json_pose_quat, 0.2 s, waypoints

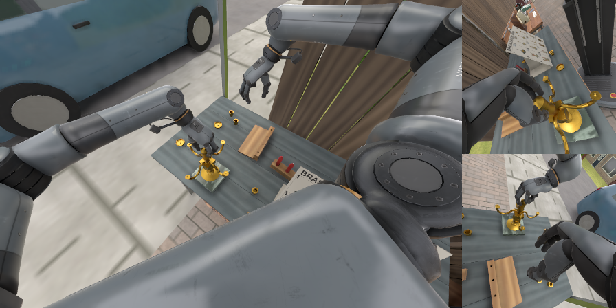R 539 -313 346, -7 -13 -99, 17 98 -14, 46, tips 17 15 124, 26 78 125, 6 78 125, -13 40 67. L 449 -52 242, 0 1 -100, 74 67 1, 32, tips 16 -23 124, 26 -71 125, 6 -71 125, -13 -42 57. Base. Head -23 59. Camera 113 -26 751, 47 -20 -86, -39 -92 0
{"right": {"position": [0.539, -0.313, 0.346], "rotation": [0.031, -0.085, -0.994, 0.067], "gripper": 0.046, "thumb": [0.017, 0.015, 0.124], "index": [0.026, 0.078, 0.125], "middle": [0.006, 0.078, 0.125], "ring": [-0.013, 0.040, 0.067]}, "left": {"position": [0.449, -0.052, 0.242], "rotation": [0.000, -0.403, -0.915, -0.005], "gripper": 0.032, "thumb": [0.016, -0.023, 0.124], "index": [0.026, -0.071, 0.125], "middle": [0.006, -0.071, 0.125], "ring": [-0.013, -0.042, 0.057]}, "base": [0.000, 0.000, 0.000], "head": [-0.400, 1.032]}

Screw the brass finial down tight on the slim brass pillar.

{"right": {"thumb": [0.017, 0.016, 0.124], "index": [0.027, 0.078, 0.125]}, "left": {"position": [0.448, -0.052, 0.242], "rotation": [0.001, -0.174, -0.985, -0.001], "gripper": 0.033, "thumb": [0.016, -0.022, 0.124], "index": [0.025, -0.071, 0.125], "ring": [-0.013, -0.040, 0.063]}}
